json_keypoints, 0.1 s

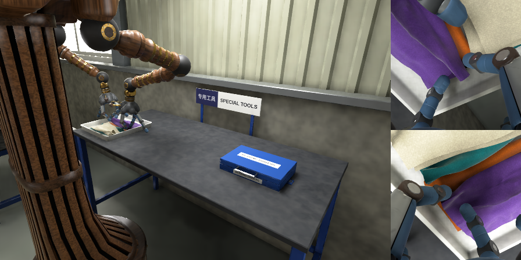R 445 240 36, -5 16 -98, 96 29 0, 25, tips 0 -23 179, 146 0 157, 0 22 179, -146 0 157. L 449 444 47, 4 -17 -98, -97 -23 0, 36, tips 0 28 179, 146 0 157, 0 -28 179, -146 0 158. Base. Camera -353 -1090 579, 69 63 -36, 68 -74 1
{"right": {"points": [451.7, 220.0, 154.6, 423.7, 233.0, 36.5, 467.1, 246.3, 36.4], "thumb": [0.0, -22.6, 178.7], "index": [146.0, 0.0, 157.2], "middle": [0.3, 22.4, 178.8], "ring": [-146.0, 0.0, 157.3]}, "left": {"points": [444.1, 464.2, 165.6, 422.1, 437.1, 47.4, 476.4, 450.0, 47.6], "thumb": [0.0, 28.0, 178.7], "index": [145.8, 0.0, 157.4], "middle": [0.1, -27.5, 179.1], "ring": [-146.0, 0.0, 157.6]}, "base": [0.0, 0.0, 0.000]}

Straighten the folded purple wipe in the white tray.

{"right": {"points": [451.8, 219.9, 154.7, 425.2, 233.4, 36.6, 465.8, 245.9, 36.5], "thumb": [0.0, -20.6, 178.7], "index": [145.8, 0.0, 157.0], "middle": [0.3, 19.4, 178.8], "ring": [-146.7, 0.0, 157.1]}, "left": {"points": [444.1, 464.1, 165.8, 423.8, 437.5, 47.6, 474.7, 449.6, 47.7], "thumb": [0.0, 25.0, 178.7], "index": [146.2, 0.0, 157.0], "middle": [0.1, -24.5, 179.1], "ring": [-146.0, 0.0, 157.8]}, "base": [0.0, 0.1, 0.000]}
